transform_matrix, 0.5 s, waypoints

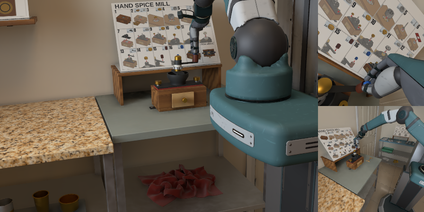R -52 -713 1046, 3 -2 -100, -22 -98 1, 7, tips 16 35 124, 22 56 125, 5 57 125. Base. Camera 468 748 1273, -23 -93 -28, -97 25 -5
matrix: 0.976 -0.218 0.027 -0.052 -0.218 -0.976 -0.016 -0.713 0.030 0.010 -1.000 1.046; gripper: 0.007; thumb: 0.016 0.035 0.124; index: 0.022 0.056 0.125; middle: 0.005 0.057 0.125
base: 0.000 0.000 0.000

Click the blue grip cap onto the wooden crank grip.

matrix: 0.974 -0.223 0.030 -0.055 -0.222 -0.975 -0.018 -0.714 0.033 0.011 -0.999 1.037; gripper: 0.000; thumb: 0.017 0.052 0.118; index: 0.021 0.047 0.122; middle: 0.004 0.051 0.122
